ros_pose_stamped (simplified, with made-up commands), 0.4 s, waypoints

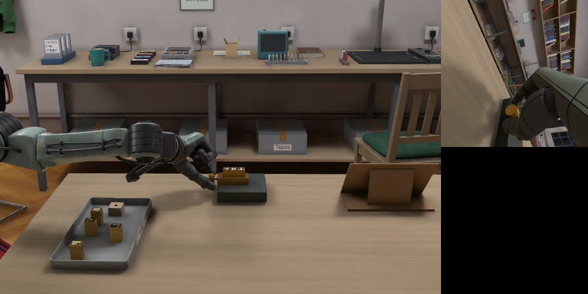R 761 98 45, 61 22 -76, 0 96 27, 20, tips 20 29 148, 21 82 150, 8 54 76, -13 52 67. Base. Camera 825 -1101 550, -3 94 -33, 100 3 -1
pose: {position: {x: 0.7608, y: 0.0983, z: 0.0445}, orientation: {x: 0.043, y: 0.937, z: 0.131, w: 0.322}}
gripper: {position: 0.0198}
thumb: {thumb_x: 0.0203, thumb_y: 0.0292, thumb_z: 0.1484}
index: {index_x: 0.0208, index_y: 0.0820, index_z: 0.1503}
middle: {middle_x: 0.0084, middle_y: 0.0542, middle_z: 0.0756}
ring: {ring_x: -0.0133, ring_y: 0.0520, ring_z: 0.0672}
base: {forward: 0.0000, left: 0.0000, turn_left: 0.000}

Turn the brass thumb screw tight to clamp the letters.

pose: {position: {x: 0.7606, y: 0.1012, z: 0.0449}, orientation: {x: -0.018, y: 0.945, z: -0.051, w: 0.323}}
gripper: {position: 0.0191}
thumb: {thumb_x: 0.0201, thumb_y: 0.0295, thumb_z: 0.1484}
index: {index_x: 0.0199, index_y: 0.0823, index_z: 0.1503}
middle: {middle_x: 0.0080, middle_y: 0.0533, middle_z: 0.0854}
ring: {ring_x: -0.0133, ring_y: 0.0490, ring_z: 0.0792}
base: {forward: 0.0002, left: 0.0000, turn_left: 0.000}
